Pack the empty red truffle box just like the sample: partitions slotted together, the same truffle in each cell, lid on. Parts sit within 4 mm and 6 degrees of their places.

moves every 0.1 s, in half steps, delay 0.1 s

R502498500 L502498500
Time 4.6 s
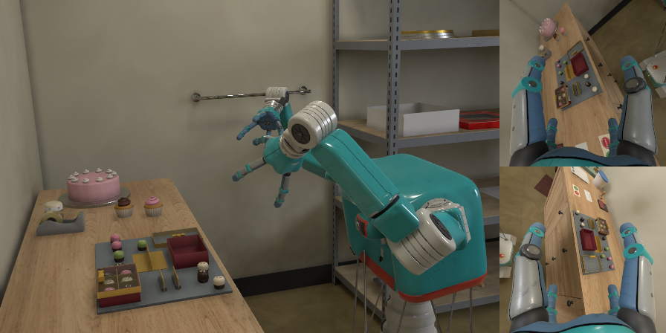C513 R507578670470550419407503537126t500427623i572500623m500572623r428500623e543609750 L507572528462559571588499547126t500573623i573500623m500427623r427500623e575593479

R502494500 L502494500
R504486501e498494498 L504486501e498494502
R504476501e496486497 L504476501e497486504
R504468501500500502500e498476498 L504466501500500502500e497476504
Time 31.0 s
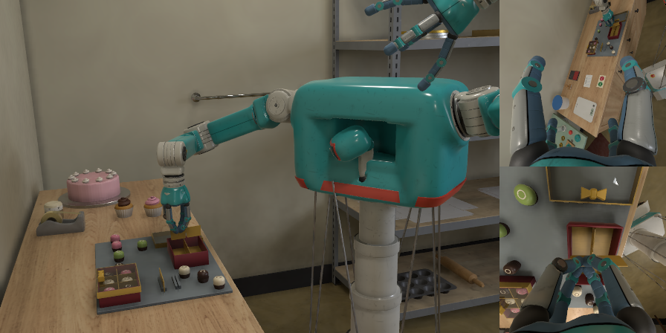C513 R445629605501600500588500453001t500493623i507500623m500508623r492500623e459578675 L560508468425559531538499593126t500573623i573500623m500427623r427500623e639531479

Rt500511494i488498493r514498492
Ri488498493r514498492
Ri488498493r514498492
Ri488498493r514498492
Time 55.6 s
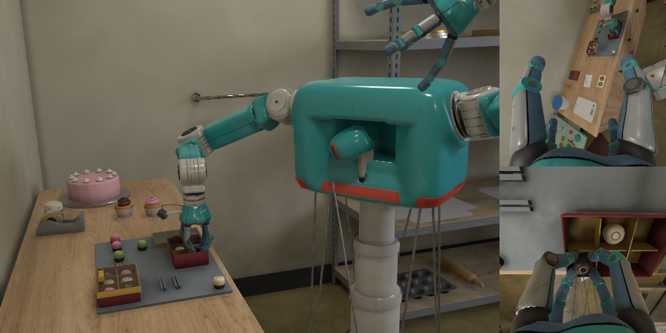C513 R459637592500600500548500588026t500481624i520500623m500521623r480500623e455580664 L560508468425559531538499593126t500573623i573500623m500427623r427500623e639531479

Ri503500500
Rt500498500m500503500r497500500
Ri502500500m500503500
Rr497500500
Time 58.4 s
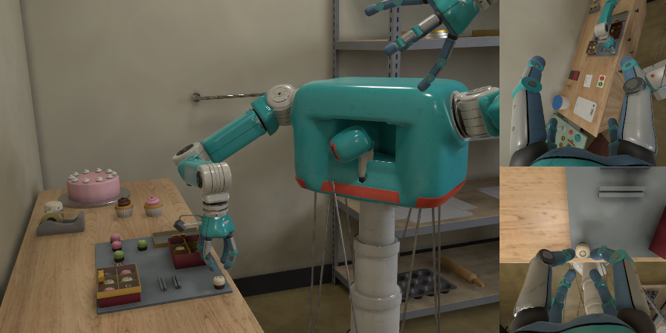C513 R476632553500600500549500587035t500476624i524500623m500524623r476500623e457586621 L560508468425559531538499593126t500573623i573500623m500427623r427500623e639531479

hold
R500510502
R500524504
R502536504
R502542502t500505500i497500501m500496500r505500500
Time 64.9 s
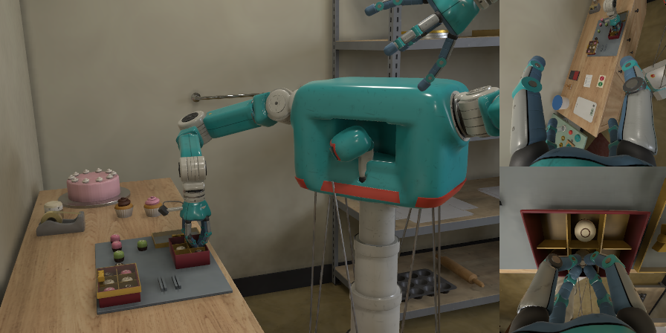C513 R458639602500600500549500587011t500488623i513500623m500512623r488500622e455570673 L560508468425559531538499593126t500573623i573500623m500427623r427500623e639531479

R498490502t500499501
R500482502
R500476502
R502482500
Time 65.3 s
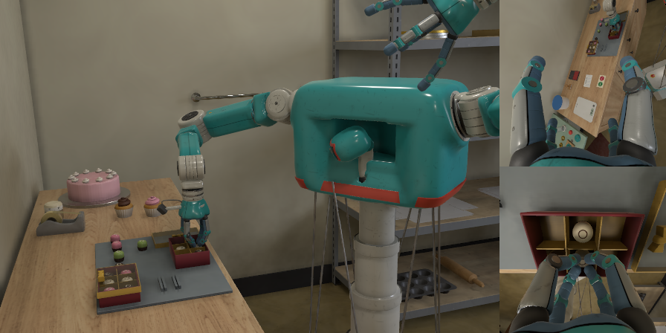C513 R457636603500600500549500587012t500487623i513500623m500512623r487500623e454568674 L560508468425559531538499593126t500573623i573500623m500427623r427500623e639531479

R502492500
hold
hold
R488486505t500492500i508500500m500509500r492500500
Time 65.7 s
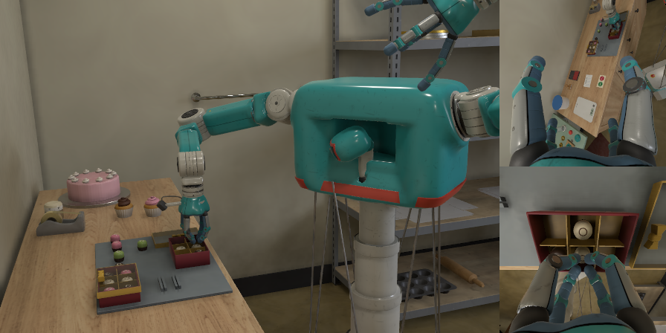C513 R458635603500600500548500587012t500487624i513500623m500512623r487500623e454567674 L560508468425559531538499593126t500573623i573500623m500427623r427500623e639531479

R472478508t500489500i511500500m500511500r489500500
R447480514
R421488521
R408494526
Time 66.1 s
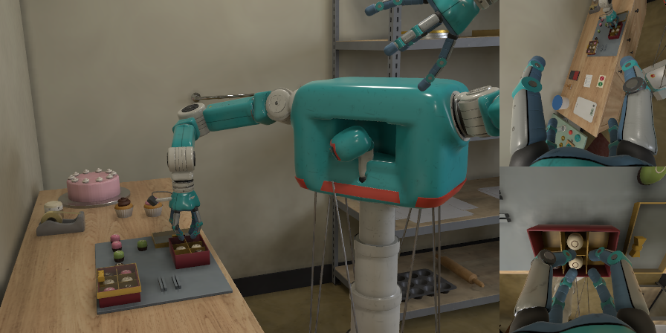C513 R446632606500600500548500587033t500476624i522500623m500522623r477500623e454562676 L560508468425559531538499593126t500573623i573500623m500427623r427500623e639531479

R402496527500502500500
R400496527
R400496527500500500500
R400496527
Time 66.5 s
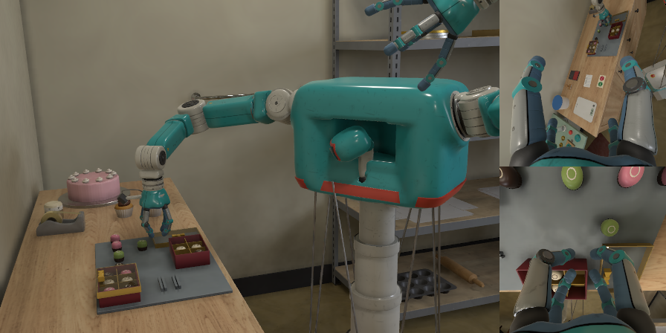C513 R424631611500600499549500587034t500476624i524500623m500523623r476500623e453561675 L560508468425559531538499593126t500573623i573500623m500427623r427500623e639531479

R402496527
R406496526
R415500524
R437504518
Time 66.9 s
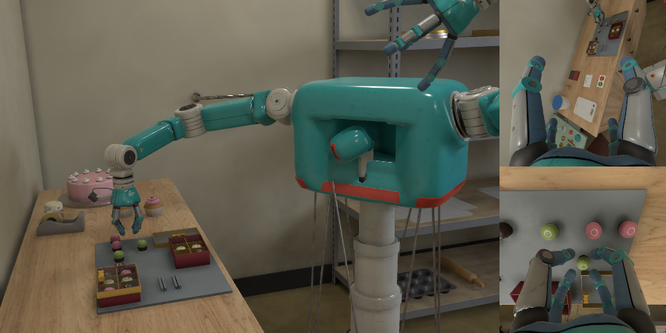C513 R403631617501600499549500587034t500476624i524500623m500523623r476500623e451564669 L560508468425559531538499593126t500573623i573500623m500427623r427500623e639531479

R461506511
R482502505
hold
hold
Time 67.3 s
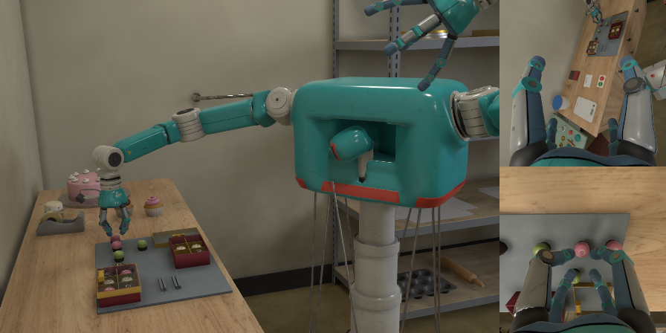C513 R398632618500600499549500587034t500476624i524500623m500523623r476500623e451565665 L560508468425559531538499593126t500573623i573500623m500427623r427500623e639531479

hold
R500498502
hold
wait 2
R502510500
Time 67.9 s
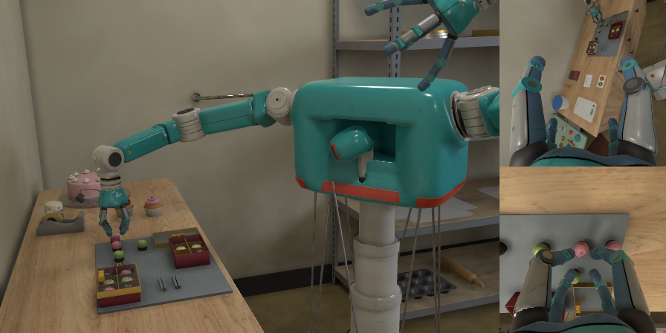C513 R397632618500600499549500587034t500476624i524500623m500523623r476500623e451565666 L560508468425559531538499593126t500573623i573500623m500427623r427500623e639531479

R500522498
R500536498502500500500
R500542500t500505500i495500500m500496500r504500500
R500536500500500500500t500506500r505500500
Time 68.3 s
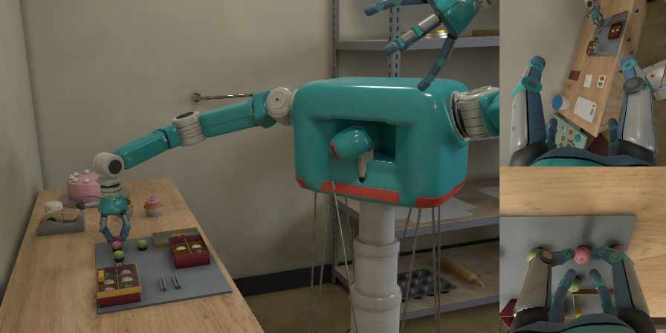C513 R397640618500600500549500587033t500477624i523500623m500523623r477500623e451569663 L560508468425559531538499593126t500573623i573500623m500427623r427500623e639531479

R500524502t500506500i494500500m500496500r505500500
R502510502t500506500i494500500m500495500r505500500
Rt500502499i498500499m500499499r502500499
Rt500504498i494500497m500495498r506500497
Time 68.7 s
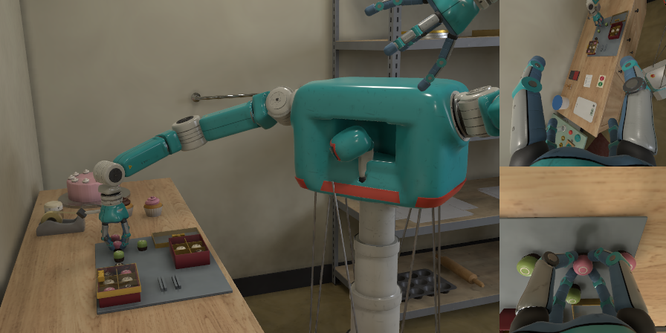C513 R397643618500600500549500587025t500482624i519500624m500520624r480500624e451571662 L560508468425559531538499593126t500573623i573500623m500427623r427500623e639531479

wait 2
R500498500m500495498r505500498
hold
R500496500
R500482500
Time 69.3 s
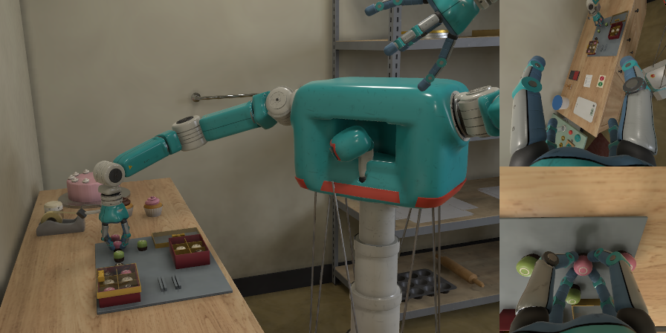C513 R397643618500600500549500587024t500482623i519500623m500520623r481500623e451571662 L560508468425559531538499593126t500573623i573500623m500427623r427500623e639531479

R504464500
R516446493
R533438484
R556454472e504480526
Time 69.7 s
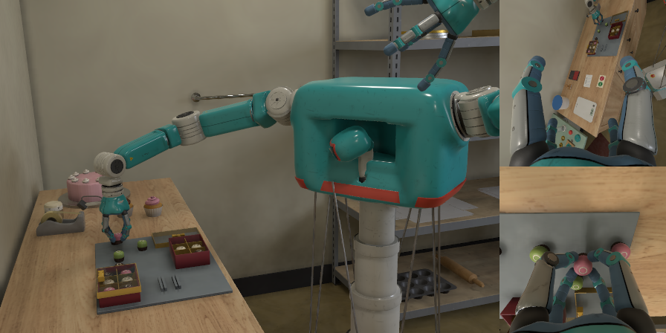C513 R401633616500600500549500587024t500482623i519500623m500520623r481500623e451565666 L560508468425559531538499593126t500573623i573500623m500427623r427500623e639531479

R578478461e508494524
R585492456
R587494454
R587496454
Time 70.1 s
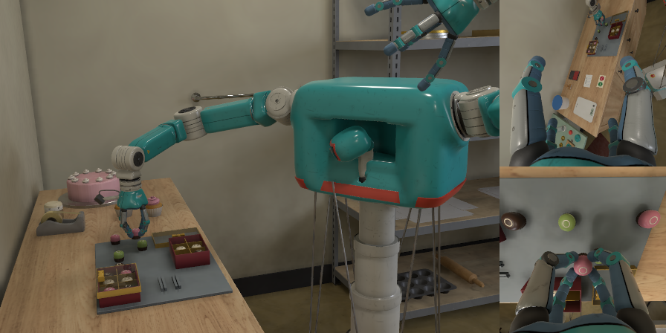C513 R419630606500600500549500587024t500482623i519500623m500520623r481500623e452565669 L560508468425559531538499593126t500573623i573500623m500427623r427500623e639531479

R587498454
R587498452
R585498454
R581498456
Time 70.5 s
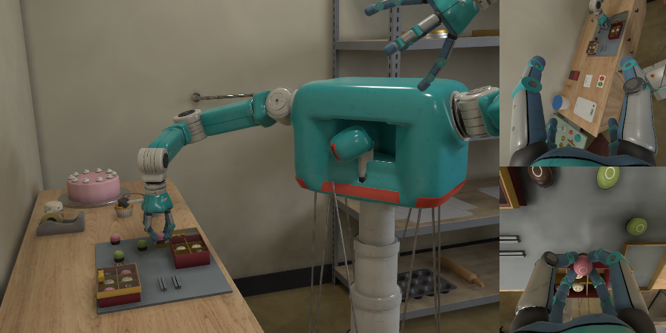C513 R438631596500600500549500587024t500482623i519500623m500520623r481500623e451568666 L560508468425559531538499593126t500573623i573500623m500427623r427500623e639531479

R574500463
R552506474
R531508484
R514506493
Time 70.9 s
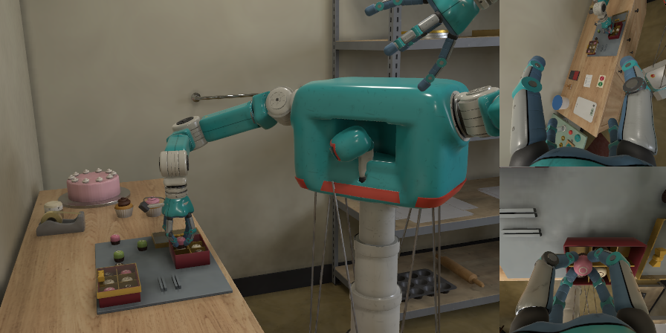C513 R450632590500600500549500587024t500482623i519500623m500520623r481500623e451573661 L560508468425559531538499593126t500573623i573500623m500427623r427500623e639531479

hold
hold
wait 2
R502508500i495501498r504501498
R502518500498500502500
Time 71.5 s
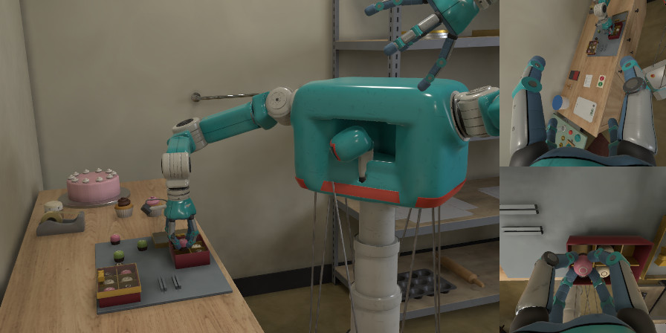C513 R450633589500600500549500587024t500482623i519500623m500520623r481500623e451573661 L560508468425559531538499593126t500573623i573500623m500427623r427500623e639531479

R500518500
R500512502t500502499i496501499m500496499r503501499
R502506502t500501500i499500500m500499500r501500500
Rt500499500i501500500m500501500r499500500
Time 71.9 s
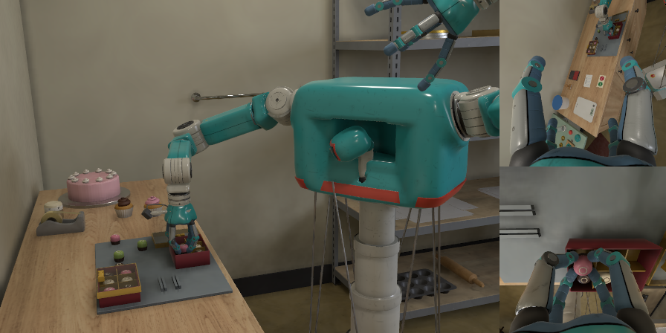C513 R450637589500600500549500587024t500482623i519500623m500520623r480500623e452575661 L560508468425559531538499593126t500573623i573500623m500427623r427500623e639531479

Rt500498500i502500500m500502500r498500500
R500498500t500497500i503500500m500503500r497500500
hold
Rt500497500m500501500r499500500
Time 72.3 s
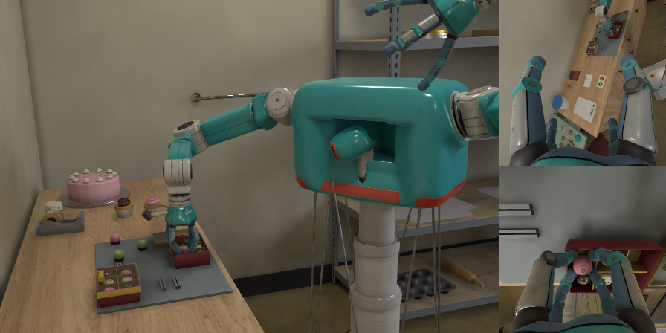C513 R450637589500600500549501587029t500480624i521500624m500522623r478500623e452575661 L560508468425559531538499593126t500573623i573500623m500427623r427500623e639531479

hold
Rm500499500
hold
Rt500498500
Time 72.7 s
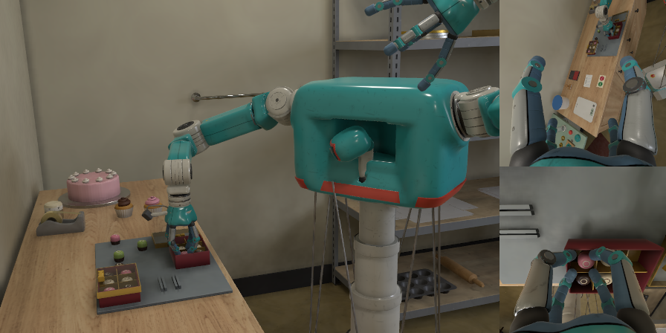C513 R450637589500600500549501587031t500478623i522500624m500522623r478500623e452575661 L560508468425559531538499593126t500573623i573500623m500427623r427500623e639531479

hold
hold
hold
Rt500508500i494500499m500496500r507500500
Rt500510500r509500500
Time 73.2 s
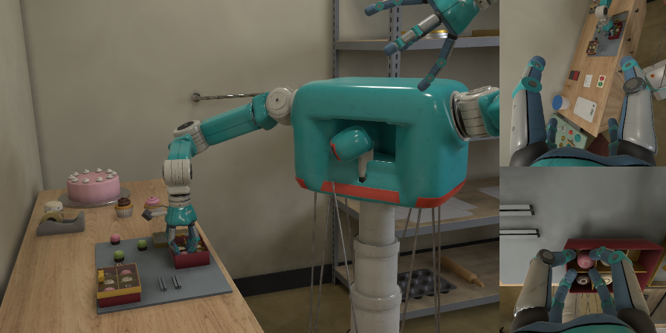C513 R450637589500600500549501587031t500477623i522500624m500522623r478500623e452575661 L560508468425559531538499593126t500573623i573500623m500427623r427500623e639531479

R502498502t500505500i494500500m500495500r504500500
R502498504t500505500i495500500m500495500r505500500
R502500506i495500500m500495500r503500500
R502502506t500501499i498500499m500499499r501500499
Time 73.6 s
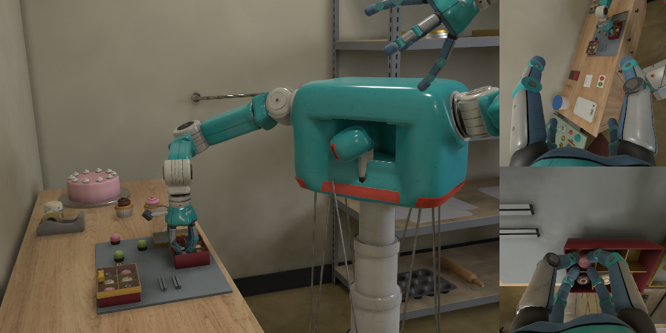C513 R450637589500600500549501587018t500485623i516500623m500516623r485500623e452575661 L560508468425559531538499593126t500573623i573500623m500427623r427500623e639531479

R502502506t500504498i494500498m500495498r506500498
R502502504t500501500i499500500m500498500r501500500
R502502498t500503499i496500499m500496499r504500499
R500502494i497500499m500497499
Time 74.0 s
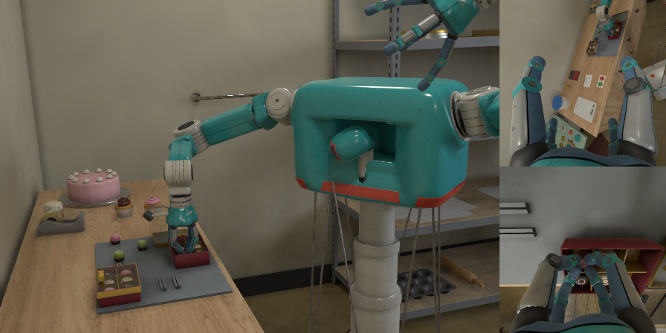C513 R450638590500600499549501587011t500488622i512500622m500513622r488500622e452576662 L560508468425559531538499593126t500573623i573500623m500427623r427500623e639531479

R498500494t500499501i501500501m500500501r499500501
R496498494
R498494496i502500501
R500488498m500501501
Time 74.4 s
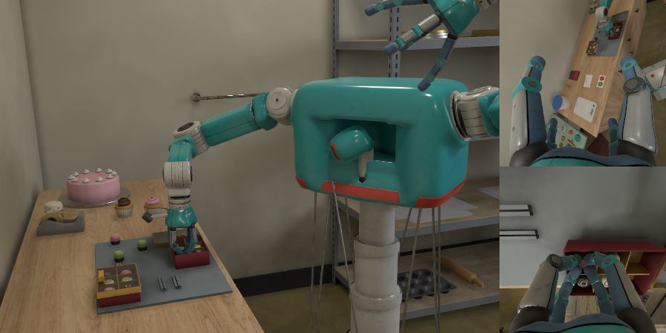C513 R450638589500600500549500587012t500488623i512500623m500513623r488500623e452576660 L560508468425559531538499593126t500573623i573500623m500427623r427500623e639531479

R500480500
R500476502
R502482502
Rm500499500
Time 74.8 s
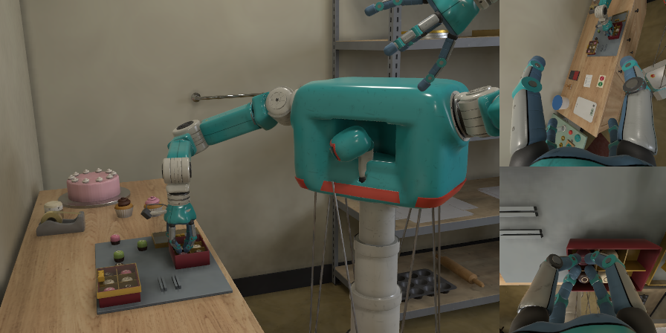C513 R450635588500600499549501587013t500487623i513500623m500513624r488500623e452574660 L560508468425559531538499593126t500573623i573500623m500427623r427500623e639531479

hold
hold
R491488509t500492500i508500500m500508500r492500500
R477478518t500489500i511500500m500511500r489500500
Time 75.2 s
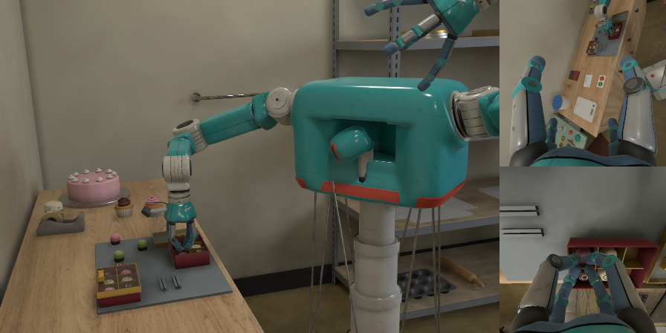C513 R449634589500600500549501587014t500486623i514500623m500513624r487500623e451573661 L560508468425559531538499593126t500573623i573500623m500427623r427500623e639531479

R456480535
R437488550
R424494559
R420496563
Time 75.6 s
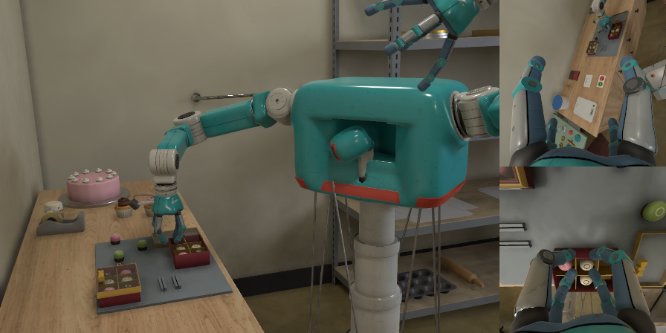C513 R436631599500600500549501587033t500477623i523500623m500523624r477500623e452566668 L560508468425559531538499593126t500573623i573500623m500427623r427500623e639531479

R420496563
R420496563
R420498563
R418496564
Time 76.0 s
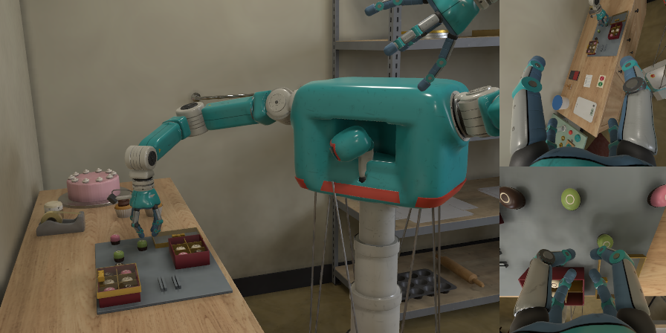C513 R418631612500600499549501587034t500477623i524500623m500523624r477500623e453561674 L560508468425559531538499593126t500573623i573500623m500427623r427500623e639531479

R420496563502500500500
R420496563
R426498559
R433500555500500500500
